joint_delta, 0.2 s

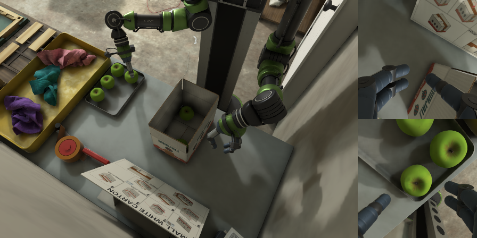R joints 62 -24 122 -140 105 -95, 240 -376 108, 0 0 -100, -76 -65 0, 78, tips 0 -48 145, 12 47 147, -12 47 147. L joints 0 2 120 43 -93 111, 521 138 251, 29 -8 -95, 21 -97 14, 23, tips 0 21 145, 12 -20 147, -12 -20 147. Torso joints 754. Base. Camera 838 112 1062, -40 -16 -90, -36 93 -1

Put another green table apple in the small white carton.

R497502456493466475501t500501500i500499500m500500500 L500500500500500500501t500500500i500500499m500500500 B500500500
